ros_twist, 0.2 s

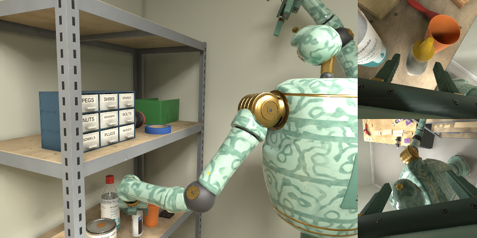R 205 35 868, -31 49 -81, 81 -31 -50, 110. L 372 558 102, 60 -22 -77, -35 -94 0, 68. Camera -659 724 629, 94 -31 -13, -31 -95 2

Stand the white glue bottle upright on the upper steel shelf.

right_twist: {linear: {x: 0.000, y: 0.000, z: 0.000}, angular: {x: 0.00, y: 0.00, z: 0.00}}
right_gripper: {position: 0.110}
left_twist: {linear: {x: 0.070, y: -0.027, z: -0.077}, angular: {x: 0.04, y: 0.17, z: -0.01}}
left_gripper: {position: 0.066}
